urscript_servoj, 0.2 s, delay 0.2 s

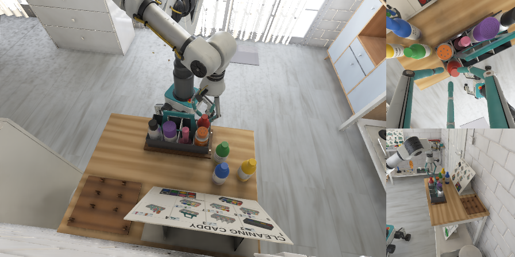R joints 5 127 -20 96 -54 70 30, 426 -527 185, 0 -1 -100, -80 60 -1, 41, tips 0 -27 199, 23 13 199, -23 13 199. Torso joints 276. Base. Camera 574 -955 782, -24 48 -84, 87 48 3
servoj([0.0854, 2.2116, -0.3406, 1.6808, -0.9494, 1.2178, 0.5290])
rq_move(196)
set_thumb([0.000, -0.027, 0.199])
set_index([0.023, 0.013, 0.199])
set_middle([-0.023, 0.013, 0.199])
set_torso([0.276])
set_base([0.000, 0.000, 0.0000])

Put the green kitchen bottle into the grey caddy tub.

servoj([-0.2596, 2.2766, -0.0592, 1.3699, -0.9202, 1.2495, 0.2634])
rq_move(195)
set_thumb([0.000, -0.027, 0.200])
set_middle([-0.023, 0.014, 0.199])
set_base([0.000, 0.000, -0.0002])
